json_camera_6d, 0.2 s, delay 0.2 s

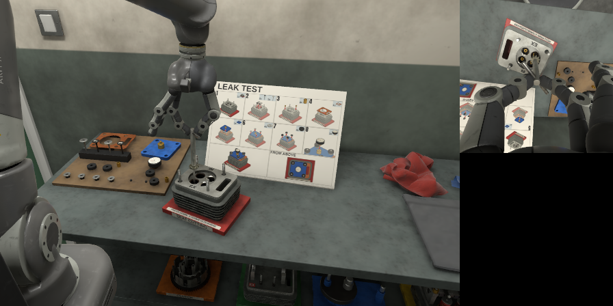R -93 -63 823, -5 87 48, -99 -11 9, 5, tips 0 -15 174, 30 95 177, 0 13 176, -30 99 175. Base. Camera 622, 0 -86 -52
{"arm": {"position": [-0.093, -0.063, 0.823], "rotation": [-0.126, 0.476, -0.870, -0.991, -0.106, 0.085], "gripper": 0.005, "thumb": [0.000, -0.015, 0.174], "index": [0.030, 0.095, 0.177], "middle": [0.000, 0.013, 0.176], "ring": [-0.030, 0.099, 0.175]}, "base": [0.000, 0.000, 0.000]}

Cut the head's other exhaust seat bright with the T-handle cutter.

{"arm": {"position": [-0.099, -0.051, 0.806], "rotation": [-0.126, 0.566, -0.815, -0.992, -0.088, 0.092], "gripper": 0.000, "thumb": [0.000, 0.019, 0.154], "index": [0.030, 0.094, 0.177], "middle": [0.000, -0.036, 0.142], "ring": [-0.030, 0.098, 0.175]}, "base": [0.000, 0.000, 0.000]}
